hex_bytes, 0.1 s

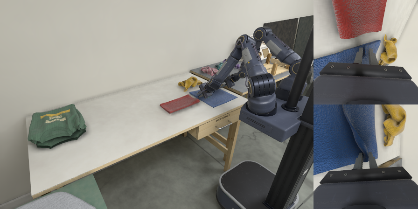R 518 733 1553, -64 67 37, -39 -70 60, 17. L 321 734 1403, -31 71 64, -38 -71 60, 18. Base. Camera 1589, -1 50 87, 100 3 0

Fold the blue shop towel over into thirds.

7FC8017FC7F48017FDC9B7FA7FC7FA800800800C93800800800
